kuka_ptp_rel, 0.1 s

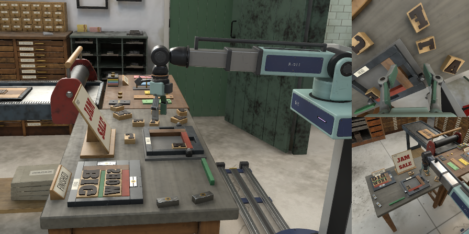R joints 4 92 92 121 0 -92 27, 720 -48 932, 0 1 -100, -51 -86 0, 62. Torso joints 647. Camera 861 1327 1395, -14 -94 -32, -99 14 3

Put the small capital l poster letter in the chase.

PTP_REL {A1 0.82, A2 -0.18, A3 1.9, A4 1.8, A5 -0.34, A6 0.21, A7 -3.76}
